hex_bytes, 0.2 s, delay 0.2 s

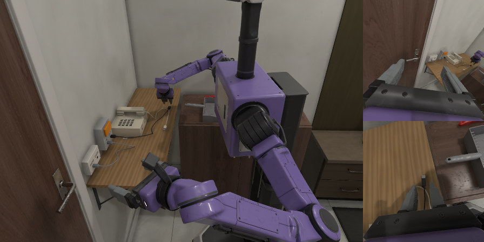R -115 770 1435, 7 83 55, 99 0 -13, 32. L -137 448 459, -74 28 61, 63 -4 78, 94. Base. Camera 839, -2 54 84, 100 4 0

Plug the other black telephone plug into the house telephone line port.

7CF7F890E7D0802845A98800800800800800800000800800800
